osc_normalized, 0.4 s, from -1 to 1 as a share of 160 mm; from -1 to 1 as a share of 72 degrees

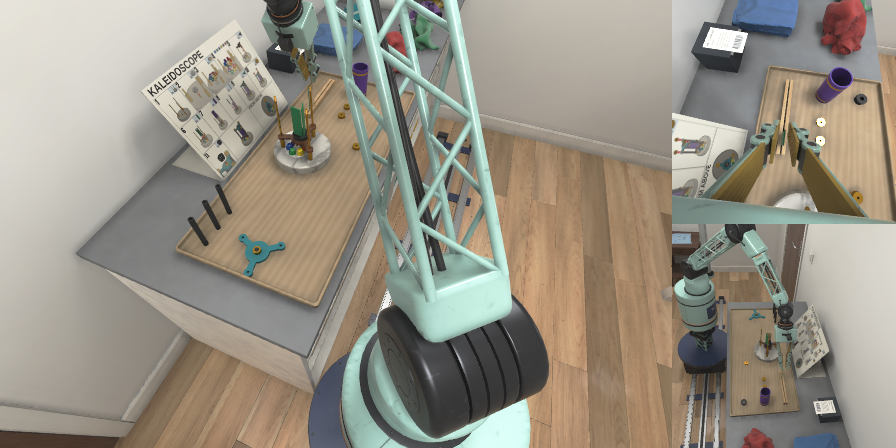R 885 -372 147, 22 -37 -90, -86 -50 0, 18. Base. Camera 37 166 718, 46 -35 -82, -61 -79 0

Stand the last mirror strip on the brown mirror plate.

[-0.030, 0.015, -0.071, 0.001, 0.000, -0.007, 0.80, 0.000, 0.000, 0.000]
